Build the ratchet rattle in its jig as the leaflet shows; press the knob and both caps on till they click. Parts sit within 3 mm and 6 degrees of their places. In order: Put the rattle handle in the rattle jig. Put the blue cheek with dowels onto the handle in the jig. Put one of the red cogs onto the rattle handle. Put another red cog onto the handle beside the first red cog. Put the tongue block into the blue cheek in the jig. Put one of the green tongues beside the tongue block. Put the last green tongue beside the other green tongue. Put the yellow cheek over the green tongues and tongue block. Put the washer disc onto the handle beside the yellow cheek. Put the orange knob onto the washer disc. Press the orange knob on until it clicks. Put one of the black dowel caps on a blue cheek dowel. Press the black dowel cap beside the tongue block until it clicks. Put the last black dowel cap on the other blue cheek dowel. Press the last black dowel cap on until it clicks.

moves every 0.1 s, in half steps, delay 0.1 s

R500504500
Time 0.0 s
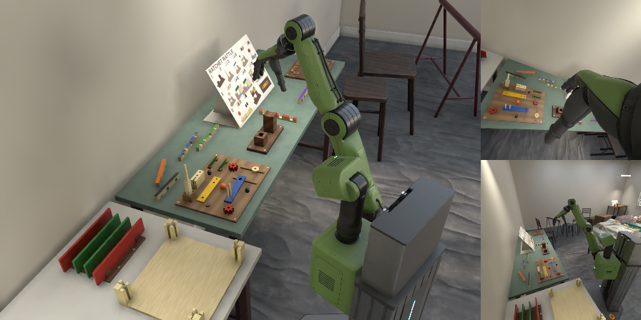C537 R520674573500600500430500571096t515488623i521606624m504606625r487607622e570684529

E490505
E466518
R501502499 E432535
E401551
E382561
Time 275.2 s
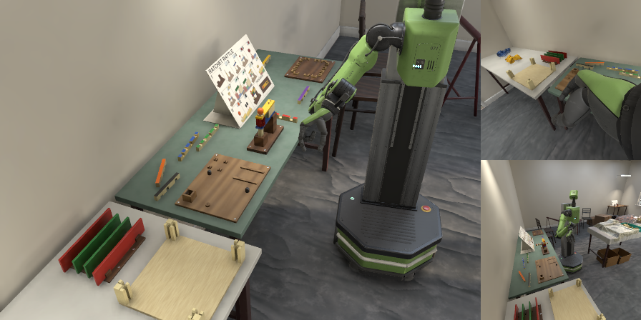C537 R555730561496577436401503510023t515520624i515573626m506544574r490540566e576743644

R479514496502504501500t500502500i500497500
R455528492504510500500t500504499i500494499
R432542492506514499500t501518496i502481495m500500498r500500498
R418548495506516499500t500503500i500496499m500499500r500499500
R411552502506518502500t501515497i502485496m500500498r500500498
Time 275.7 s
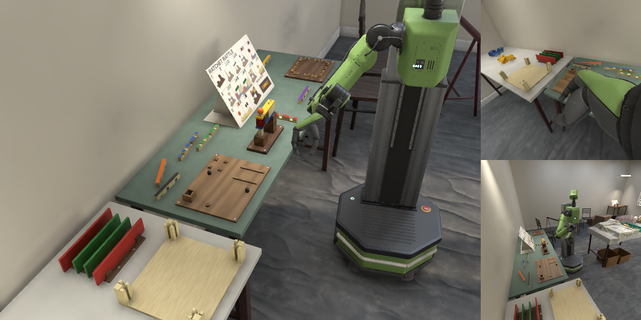C537 R549734560493578438401503515018t515523624i515569625m506544574r490540566e574742645

R408552510506518502500t500494502i499508502m500500501r500500501
R406552516506518502500i499507502
R408550521506518502500
R411548528505518503500
R411546535503518502500
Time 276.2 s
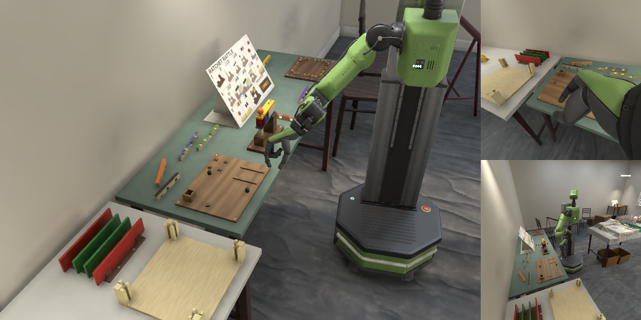C537 R522749562482582445405501532013t515527624i516567625m506543574r490540566e569738648

R411544542505518503500
R413542546505518503500
R417538551503518502500
R418536557503518502500
R419532562504518505500
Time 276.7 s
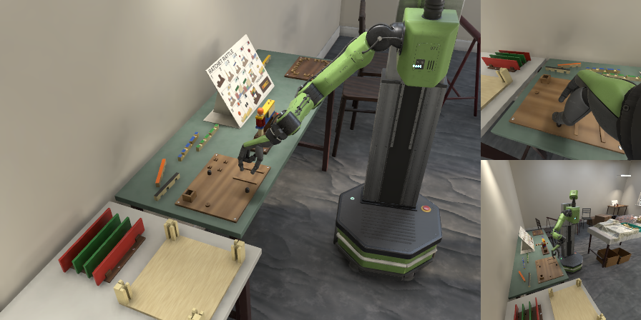C537 R498760573473584452412498547015t515526624i515568625m506544574r490540566e564733651

R422530566504518505500
R428528568502516504500
R435524568502516504500
R445518562502514504500
R453514555502512504500
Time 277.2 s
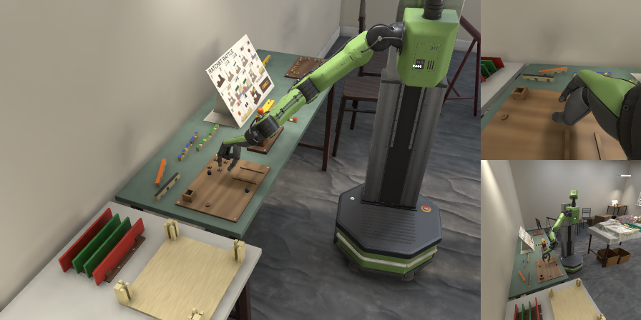C537 R477768590463584460420494560015t515526624i515568625m506544574r490540566e560728654

R461512549503510502500
R471508538502508501500
R479504529501506503500
R486504522501504503500
hold
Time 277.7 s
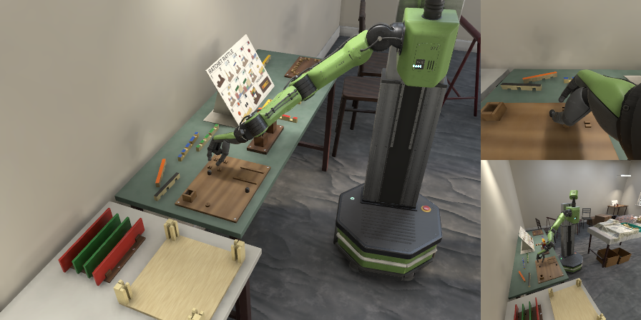C537 R467771602458583464425491566015t515526624i515568625m506544574r490540566e558726656

R499502502500502500500
hold
hold
hold
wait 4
R492514490498498496500
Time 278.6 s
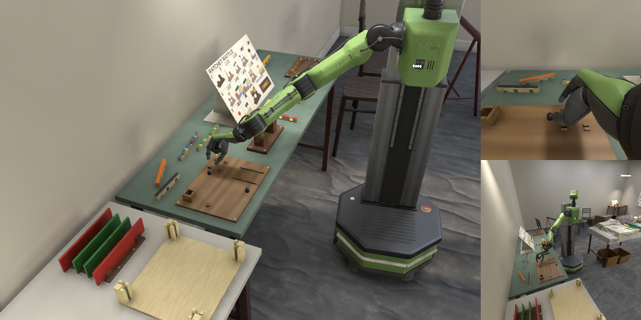C537 R466771603457583465426491567015t515526624i515568625m506544574r490540566e557725656

R485526483497496493500
R484530480495496492500
R486528484495496492500
R492528490496496495500
R493526496498498496500
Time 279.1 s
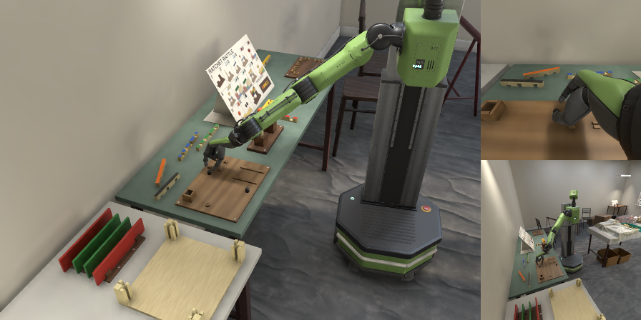C537 R463777599463584461424497565015t515526624i515568625m506544574r490540566e558725647

R497524498498498496500
R498518496497498498500
R499512497
hold
hold
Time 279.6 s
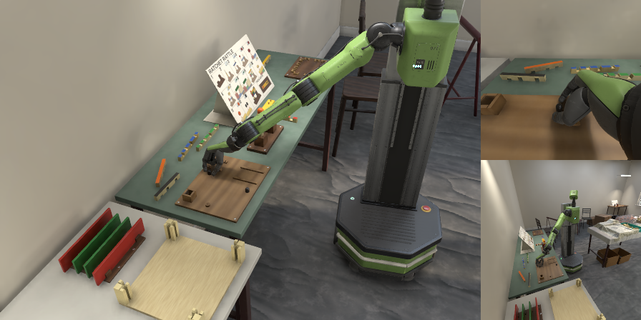C537 R463781598466584458423500564015t515526624i515568625m506544574r490540566e558724643

Rt500504500i500496500
Rt500505500i500495500
Rt500505500i500495500
Rt500504500i500494500
Rt499504500i500495500
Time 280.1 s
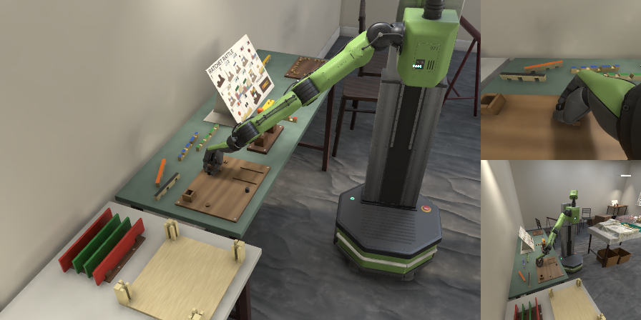C537 R463782598466584458423500564009t515530624i516564626m506543574r490540566e558724643

Rt499504500i500494500
Rt499502500i500497500
R500502500t501504499i501495498
Rt501508497i501491496m500500497r500500497
hold
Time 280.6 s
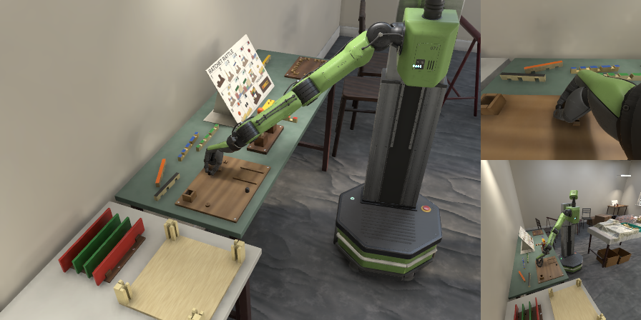C537 R463782598466584458423500564004t515532625i516559626m506544574r490540566e558724643

Rt501510497i501491497m500500497r500500497
Ri501492498m500500497r500500497
Rm500500497
Ri501491498m500500497r500500497
hold
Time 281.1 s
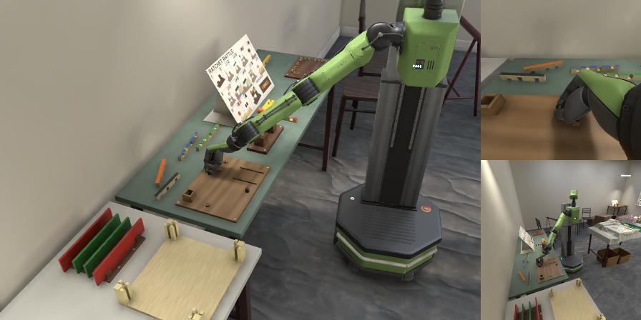C537 R463782598466584458423500564003t515533624i516559626m506544569r490540561e558724643

R500500500m500500497r500501497
R500486500502502501500
R502468497503502502500
R511454486505500503500t501509498m500500497r500501498
R526450471505496503500
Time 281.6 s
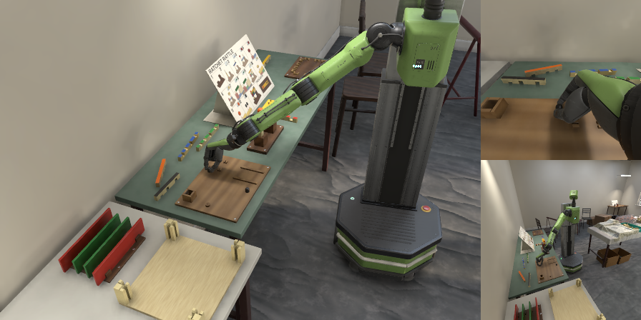C537 R463777598465585460424498564003t515533624i516559626m507544566r490541558e558724644

R543464444504488500500
R559482424502482497500m500501498r500501499
R570490414502478497500
R575490417502478497500
R579488422502478497500
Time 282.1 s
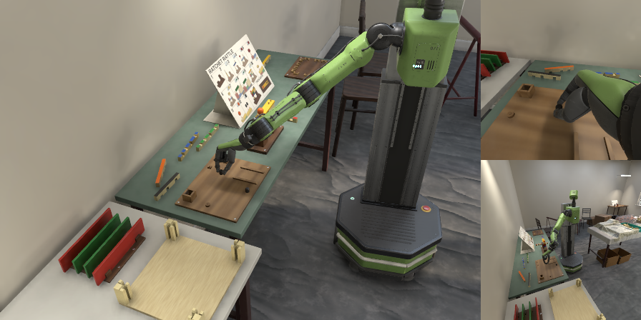C537 R477769581470586459415496553004t515533624i516559626m507545563r490543556e560727646

R583484427502478497500
R587482432502478497500
R589480436500478496500
R591476440499478497500
R594474446499476497500
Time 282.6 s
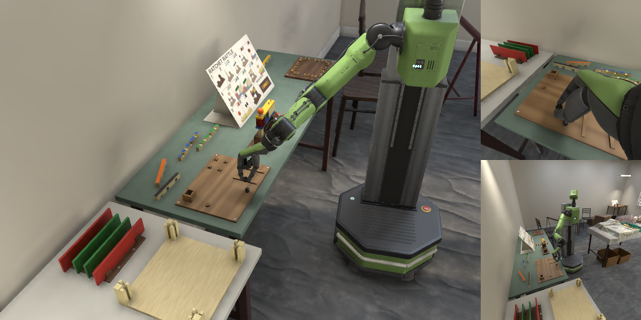C537 R501763564482588455406499535004t515533624i516559626m507545562r490543556e566734643

R595472452501476498500
R598470459499478497500
R599466464499478497500
R601464472498476499500
R601462480498476499500
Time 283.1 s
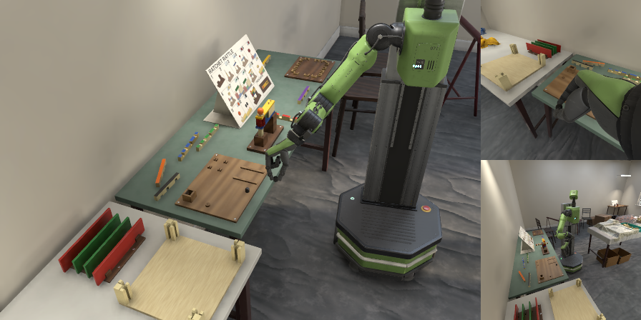C537 R524755554492588452401500517004t515533624i516559626m507545562r490543556e573739640

R602462485498476499500
R601460491498476499500
R603458500496478500500
R602456509496478500500
R600456515497478501500
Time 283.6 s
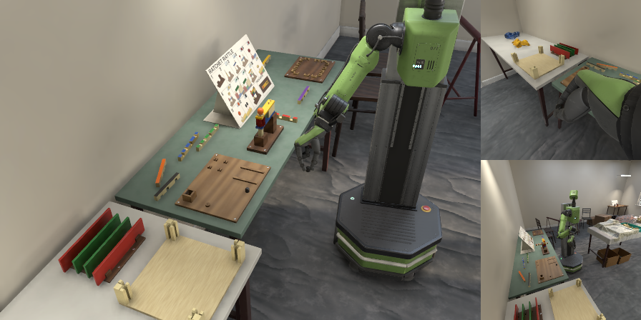C537 R554742552503586449400500493004t515533624i516559626m507545562r490543556e581745638

R586462518497480501500
R572470518497482501500
R543484511
hold
hold
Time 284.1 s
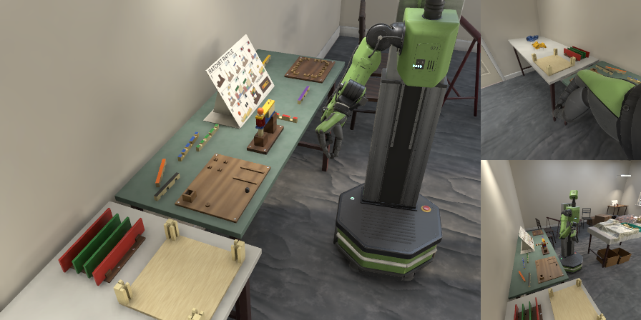C537 R571734556510585448402499479004t515533624i516559626m507545562r490543556e588749636

hold
hold
B500500495
B500500485
B500500472
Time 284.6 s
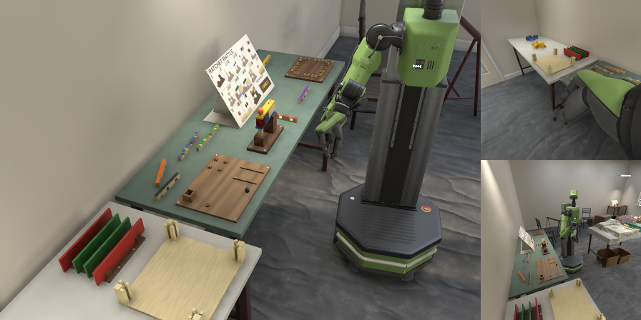C537 R571734557510585448402499480004t515533624i516559626m507545562r490543556e588749636

B500500461
R499500502t502509498 B500500452
B500500443
B500500436
R501502503 B500500429
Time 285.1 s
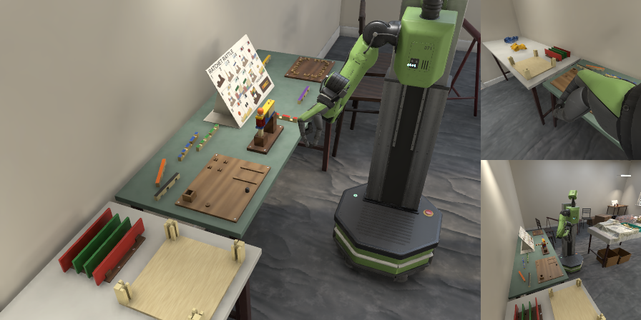C537 R556734573502585448400499494004t516533625i516559626m507545562r490543556e585749649

B500500425
B500500422
R500502500 B500500421
B500500421
B500500422
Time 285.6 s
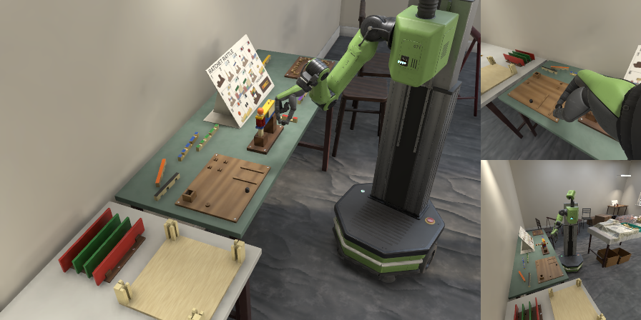C537 R533734614486585450403499525004t516533625i516559626m507545562r490543556e584749675

B500500426
B500500431
B500500438
B500500446
R500502498 B500500455
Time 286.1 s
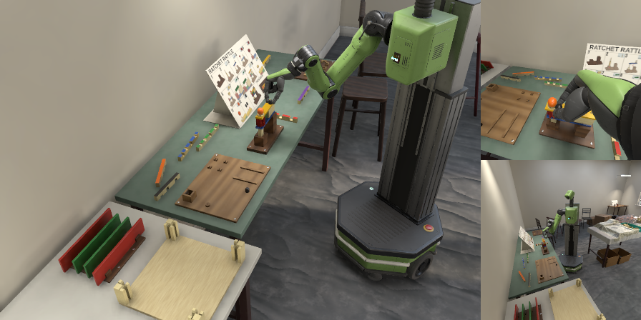C537 R525734651473585455413499549004t516533625i516559626m507545562r490543556e590749698

B500500465
B500500476
B500500487
R500502498
hold
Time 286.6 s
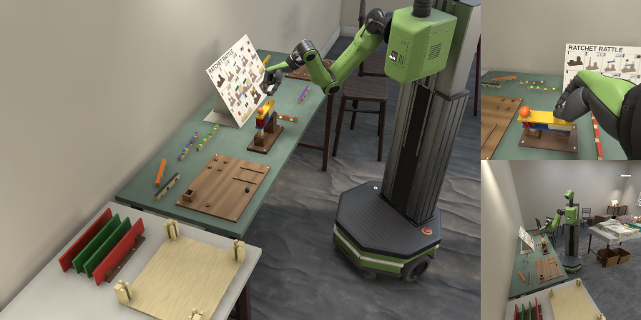C537 R524734666469585457418499558004t516533625i516559626m507545562r490543556e594749708

hold
hold
hold
R501510504
R501520506500500502500
R501526506
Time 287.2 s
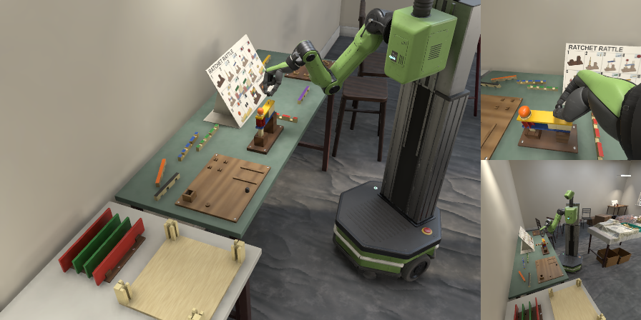C537 R524735666469585458418499558004t516533625i516559626m507545562r490543556e594749708

R500528502
R500524500498500500500
R501518498
R502510500t500509497
hold
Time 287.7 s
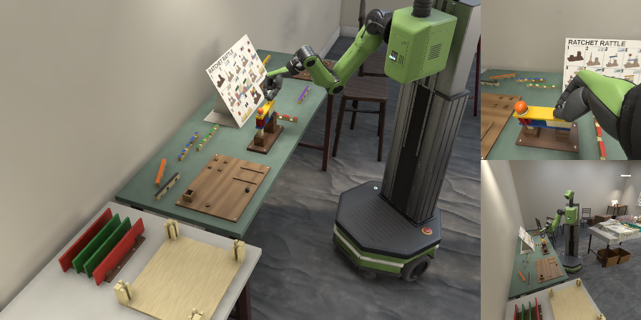C537 R524740667469584457418499557004t516533625i516559626m507545562r490543556e599751712

hold
R500502500
hold
hold
hold
R502502500
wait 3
R500510498502498501500
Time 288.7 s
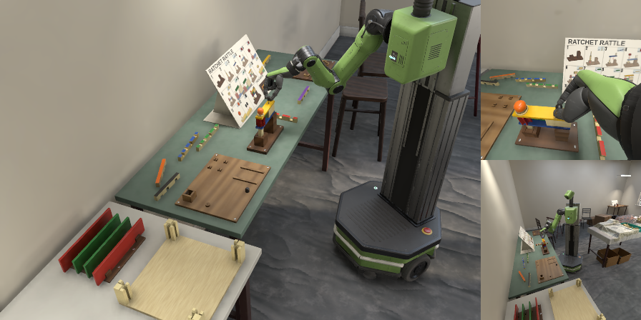C537 R524740667468584457418499557004t515533624i516559626m507545562r490543556e599751712

R500518498502496501500
R500520500500496502500
R500516500
R502512500
hold
